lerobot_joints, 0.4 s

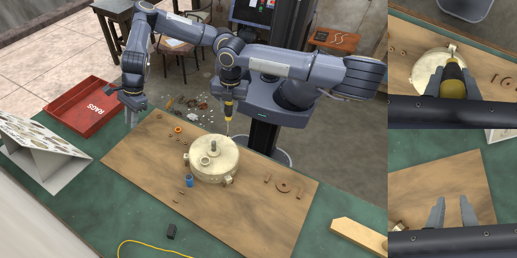R joints 48 51 75 91 98 -75 48, 570 -289 1046, 34 -6 -94, -17 -99 0, 24. L joints 8 54 74 104 122 -89 -80, 361 -7 1073, -1 0 -100, -27 96 0, 29. Torso joints 576. Base. Camera 917 270 1673, -52 -41 -75, -56 83 -7
{"right_j1.pos": 47.6, "right_j2.pos": 50.9, "right_j3.pos": 75.0, "right_j4.pos": 91.1, "right_j5.pos": 98.2, "right_j6.pos": -75.0, "right_j7.pos": 47.5, "right_grip.pos": 22, "left_j1.pos": 7.6, "left_j2.pos": 53.7, "left_j3.pos": 73.7, "left_j4.pos": 103.6, "left_j5.pos": 122.2, "left_j6.pos": -89.1, "left_j7.pos": -79.7, "left_grip.pos": 26, "t1.pos": 576.1, "forward.pos": 0.0, "left.pos": 0.0, "turn_left.pos": 0.0}

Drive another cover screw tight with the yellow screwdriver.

{"right_j1.pos": 47.6, "right_j2.pos": 51.0, "right_j3.pos": 74.9, "right_j4.pos": 91.2, "right_j5.pos": 98.2, "right_j6.pos": -74.9, "right_j7.pos": 47.6, "right_grip.pos": 22, "left_j1.pos": 4.1, "left_j2.pos": 46.0, "left_j3.pos": 64.4, "left_j4.pos": 104.0, "left_j5.pos": 128.8, "left_j6.pos": -81.6, "left_j7.pos": -28.9, "left_grip.pos": 0, "t1.pos": 576.8, "forward.pos": 0.1, "left.pos": 0.0, "turn_left.pos": 0.0}
